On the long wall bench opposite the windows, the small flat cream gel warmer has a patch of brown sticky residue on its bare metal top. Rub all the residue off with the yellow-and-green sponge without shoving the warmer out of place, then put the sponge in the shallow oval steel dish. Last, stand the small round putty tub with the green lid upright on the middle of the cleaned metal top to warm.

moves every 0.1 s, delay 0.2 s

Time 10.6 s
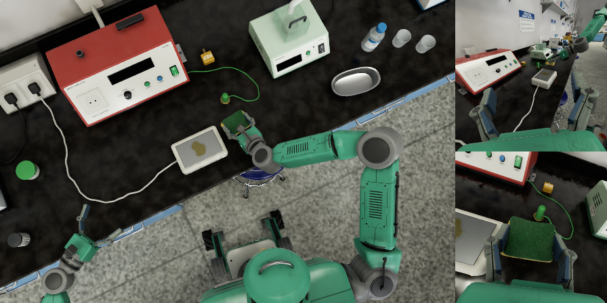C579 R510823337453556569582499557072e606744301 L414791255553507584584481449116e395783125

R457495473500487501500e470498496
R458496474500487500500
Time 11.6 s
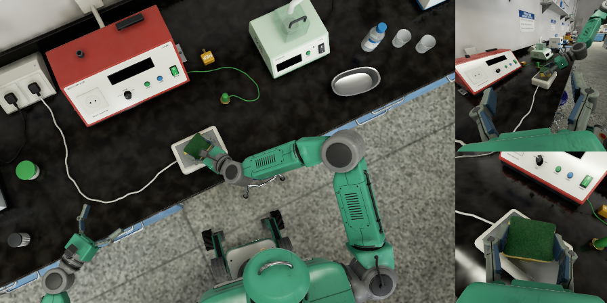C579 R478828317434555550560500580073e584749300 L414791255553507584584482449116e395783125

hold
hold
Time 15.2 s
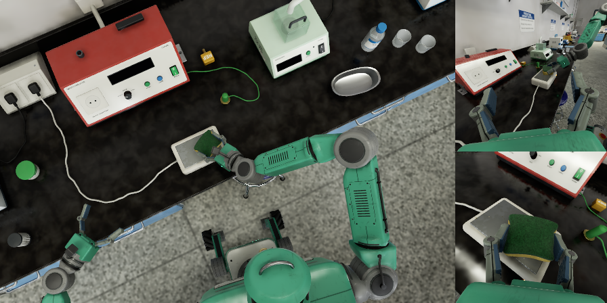C579 R486829318433555550560500580073e593751302 L414791255553507584584482449116e395783125

R458500482e457506487
R465500489e465506488
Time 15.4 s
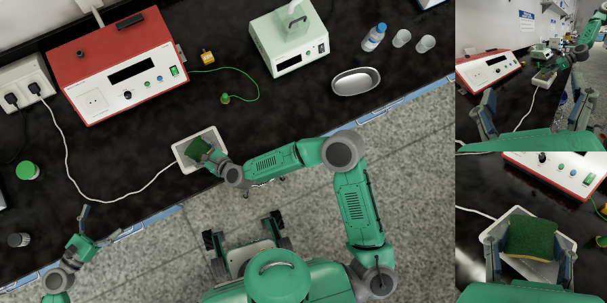C579 R477829313433555550560500580073e584751300 L414791255553507584584482449116e395783125

R479500497
R493500505
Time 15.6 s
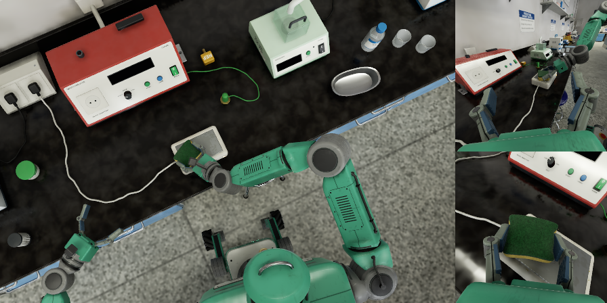C579 R468829310434556550560500580073e575752297 L414791255553507584584481449116e395783125

R511500514
R526500521
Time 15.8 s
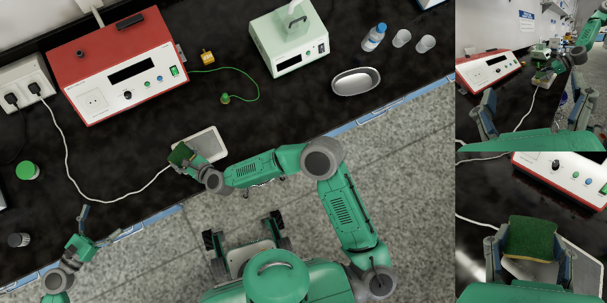C579 R464829310434556550560499580073e571752295 L414791255553507584584481449116e394783125

R539500525
R547501525
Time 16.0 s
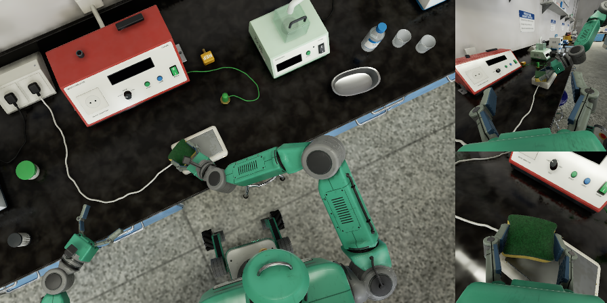C579 R466829313433556550560500580073e572753296 L414791255553507584584481449116e395783125

R550501523e542497510
R548501518e539497507
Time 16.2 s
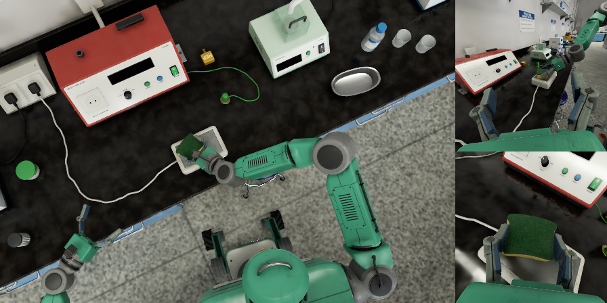C579 R474829318433555550560500580073e579752299 L414791255553507584584481449116e394783125

R538501510e531499505
R527501504e521500503
